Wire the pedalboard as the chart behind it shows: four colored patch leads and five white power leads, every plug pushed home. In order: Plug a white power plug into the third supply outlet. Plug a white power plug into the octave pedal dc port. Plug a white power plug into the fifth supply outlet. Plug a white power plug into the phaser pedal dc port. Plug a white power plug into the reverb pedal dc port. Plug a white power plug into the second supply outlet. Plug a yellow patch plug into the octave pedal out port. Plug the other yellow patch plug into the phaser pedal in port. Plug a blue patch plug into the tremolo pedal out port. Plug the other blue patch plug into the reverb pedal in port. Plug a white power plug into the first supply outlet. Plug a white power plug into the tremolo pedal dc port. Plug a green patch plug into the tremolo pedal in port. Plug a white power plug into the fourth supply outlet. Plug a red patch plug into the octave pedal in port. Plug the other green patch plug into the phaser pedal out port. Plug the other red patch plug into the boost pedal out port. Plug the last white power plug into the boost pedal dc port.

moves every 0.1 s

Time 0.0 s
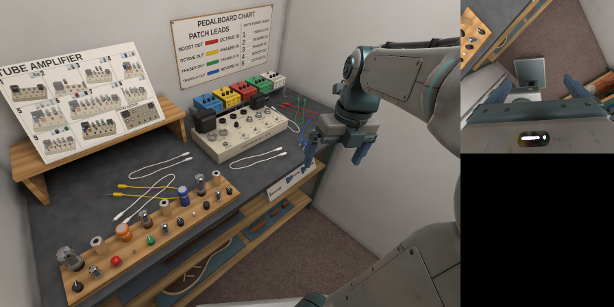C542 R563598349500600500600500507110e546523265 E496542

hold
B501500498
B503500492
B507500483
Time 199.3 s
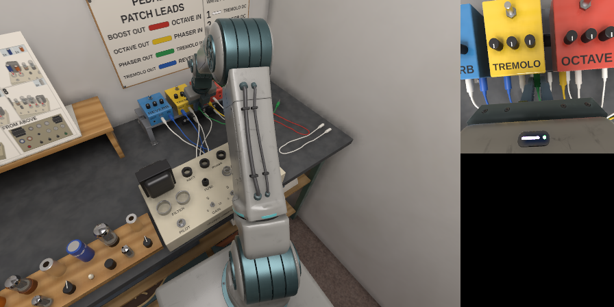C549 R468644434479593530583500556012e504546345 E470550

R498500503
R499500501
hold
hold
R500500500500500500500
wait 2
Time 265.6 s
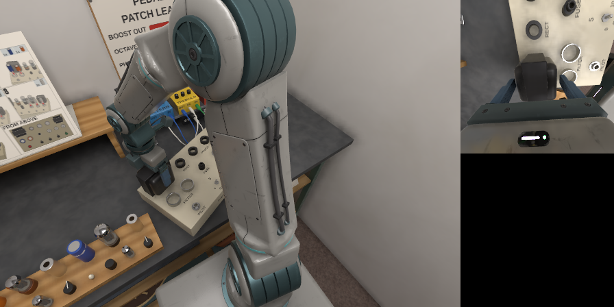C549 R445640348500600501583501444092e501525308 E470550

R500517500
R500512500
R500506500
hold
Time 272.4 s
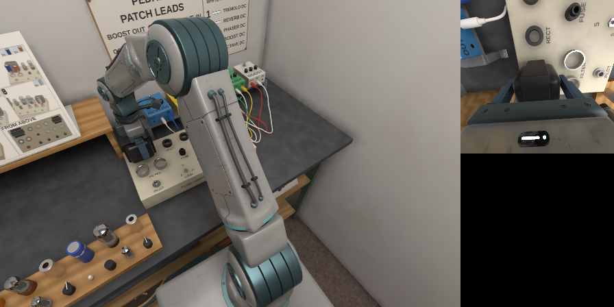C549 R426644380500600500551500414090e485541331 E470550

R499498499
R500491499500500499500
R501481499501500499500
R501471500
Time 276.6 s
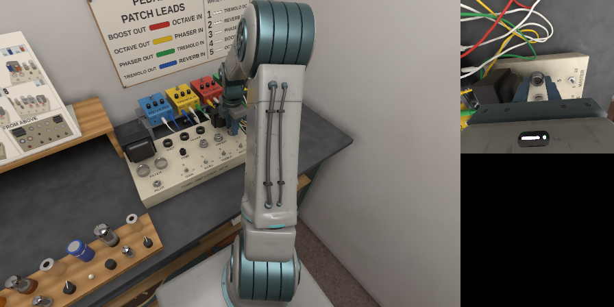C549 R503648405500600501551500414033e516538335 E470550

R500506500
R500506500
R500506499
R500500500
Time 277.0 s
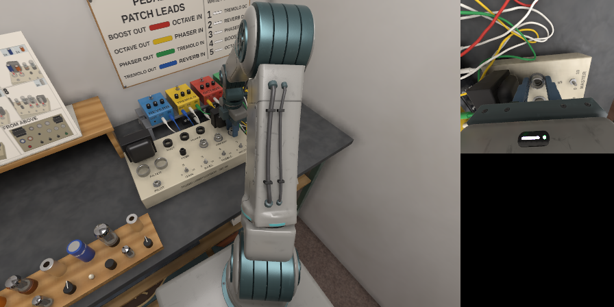C549 R503650405500600500551500414033e516538337 E470550

hold
hold
hold
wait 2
R500500500500500500467
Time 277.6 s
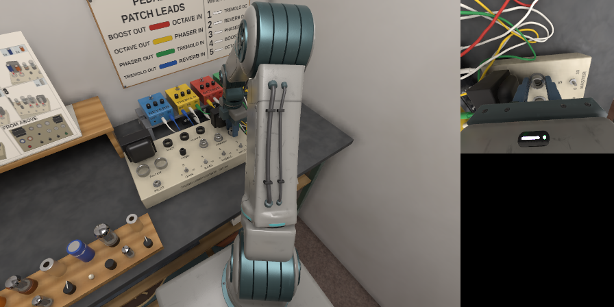C549 R503650405500600500551500414033e516538336 E470550

hold
hold
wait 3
R499500503500499500500
R497500506
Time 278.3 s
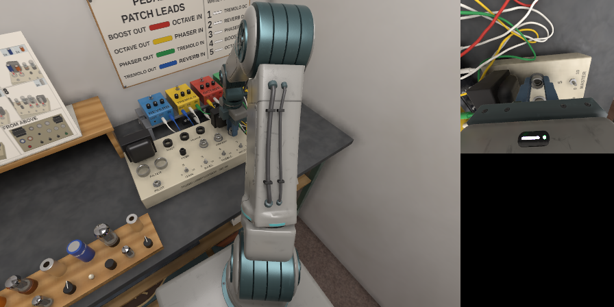C549 R503650405500600500551500414025e516539337 E470550

R496500510
R495500514501498500500
R494500518501498500500
R494500521501498500500
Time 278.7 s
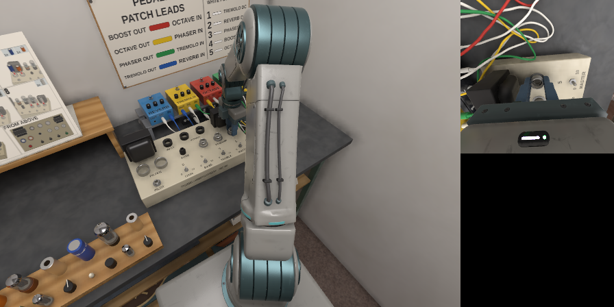C549 R502650407500600498552498415025e516540340 E470550

R493500522502498500500
R493500522
R494500519503499501500
R494500519503499501500
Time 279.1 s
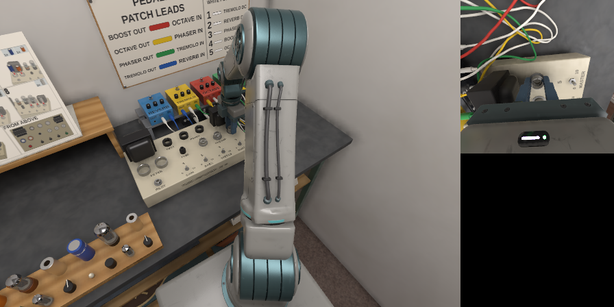C549 R502650408500600497554497416026e515541341 E470550

hold
hold
hold
R497500508
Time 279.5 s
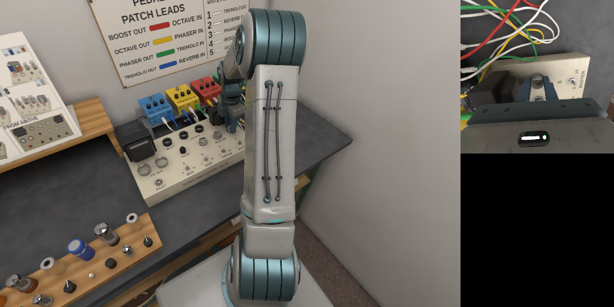C549 R501650409500600497554497416025e515542342 E470550

R499500502504500501510
R500500501
hold
hold
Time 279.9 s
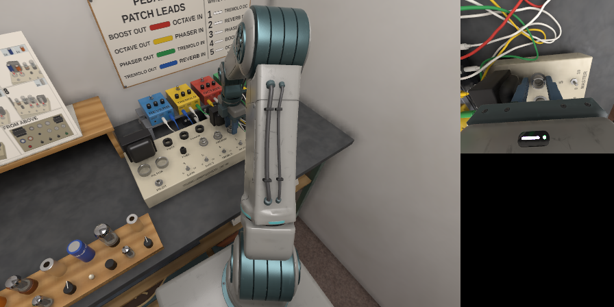C549 R502650408500600500554500416035e516540339 E470550

R500500499500500500500
R500500500
R501498500
R501491500502500500500
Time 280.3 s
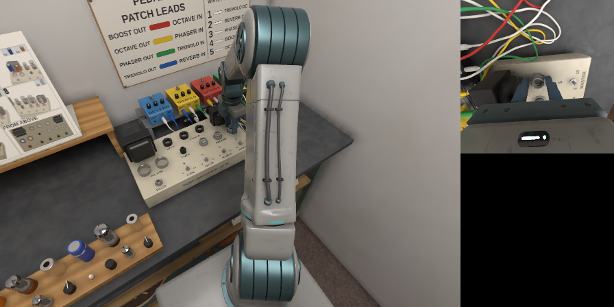C549 R502649408500600500554500416035e516540338 E470550

R500481499503500500500
R500468497
R501459495501500500504
R502454487
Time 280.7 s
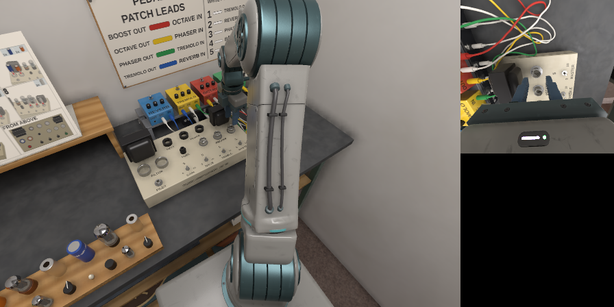C549 R502635406500600503554503416039e516535330 E470550

R503452475500500500517
R504458462
R505466454500500500507
R506473453
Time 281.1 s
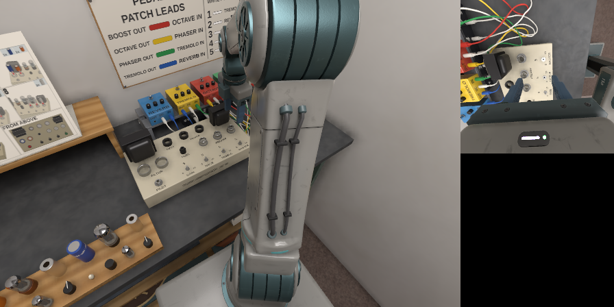C549 R504617389500600504554504416059e516525310 E470550

R506477456
R505481462
R503484467
R503488475
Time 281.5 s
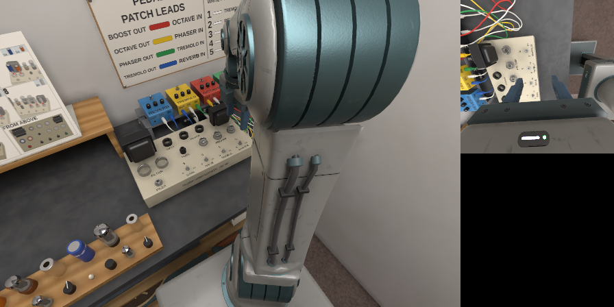C549 R506609373500600504554504416059e515521291 E470550

R502491481
R501495490
hold
hold
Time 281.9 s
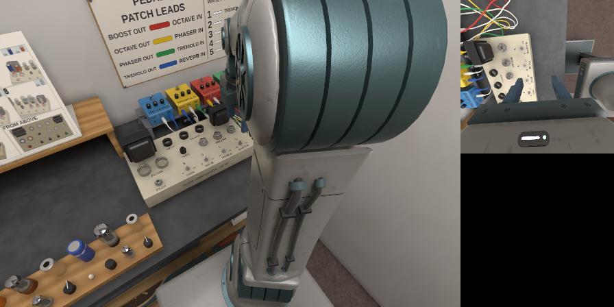C549 R506608370500600504554503416059e514520285 E470550

hold
hold
hold
hold
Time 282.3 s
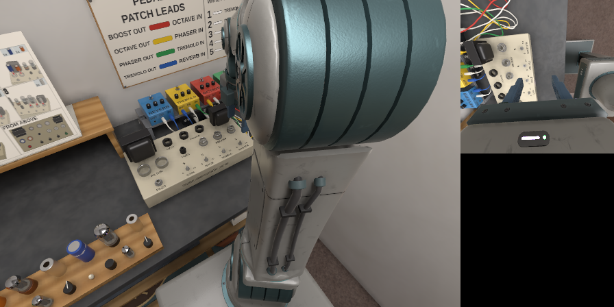C549 R506608370500600503554503416059e514520285 E470550

hold
hold
hold
hold
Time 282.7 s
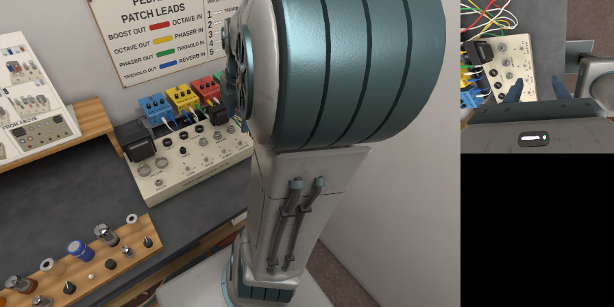C549 R506608370500600503554503416059e514520285 E470550

done
